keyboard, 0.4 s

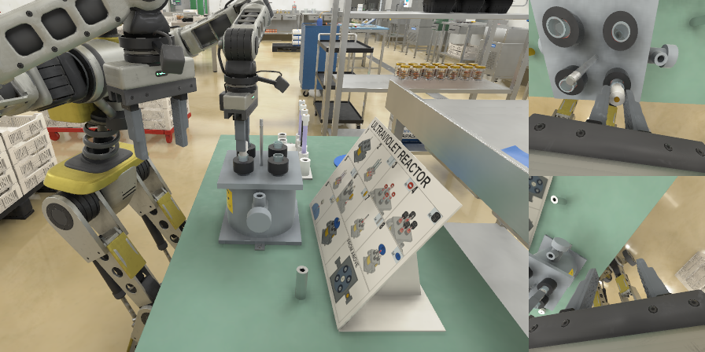R -152 192 480, 0 100 0, -67 0 -74, 58. L -47 286 721, 0 100 0, -20 0 -98, 21. Base. Camera 523, 0 45 89, 100 -1 0

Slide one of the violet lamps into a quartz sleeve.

L> f9 x21
